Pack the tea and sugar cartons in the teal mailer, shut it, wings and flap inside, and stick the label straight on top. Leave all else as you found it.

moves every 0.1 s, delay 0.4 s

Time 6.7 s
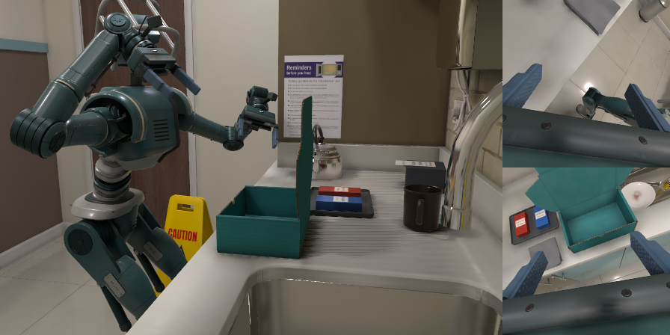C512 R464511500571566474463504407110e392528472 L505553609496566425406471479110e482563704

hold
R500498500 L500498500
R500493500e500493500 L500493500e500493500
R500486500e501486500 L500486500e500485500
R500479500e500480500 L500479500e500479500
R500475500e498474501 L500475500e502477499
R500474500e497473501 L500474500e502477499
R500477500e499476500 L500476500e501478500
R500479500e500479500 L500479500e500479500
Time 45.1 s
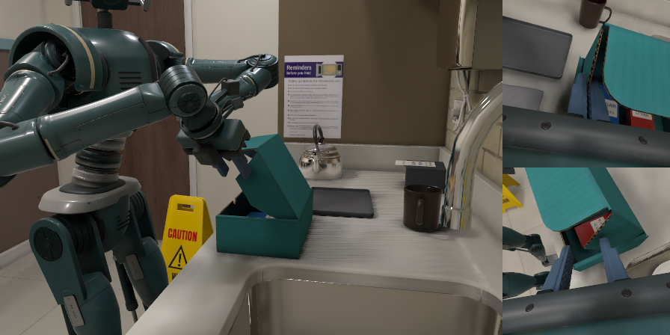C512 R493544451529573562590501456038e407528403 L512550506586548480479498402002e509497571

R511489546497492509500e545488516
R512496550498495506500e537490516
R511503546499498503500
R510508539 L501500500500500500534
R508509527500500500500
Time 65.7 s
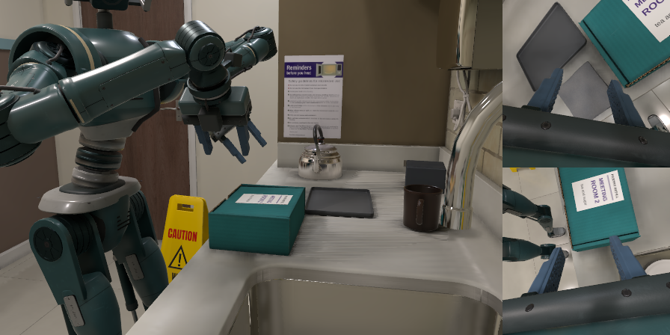C512 R488536451514582556597500476060e414518401 L502547522563576486426554461060e508477586

hold
hold
hold
hold
hold
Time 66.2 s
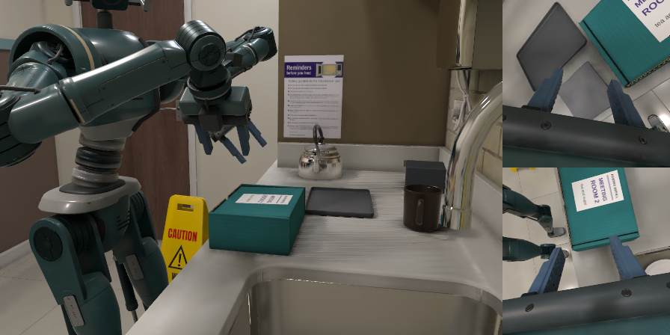C512 R488536451514582555597500476060e414518401 L502547522563576486426554461060e508477586

hold
hold
hold
hold
hold
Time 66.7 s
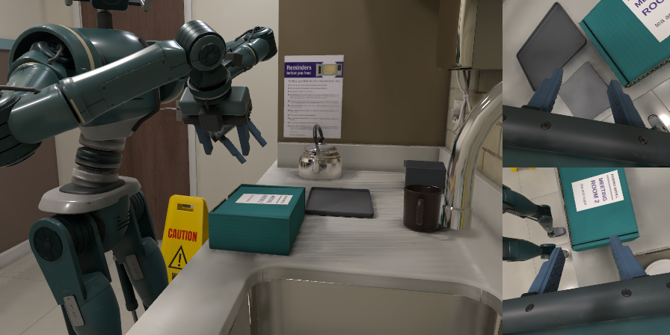C512 R488536451514582555597500476060e414518401 L502547522563576486426554461060e508477586

done
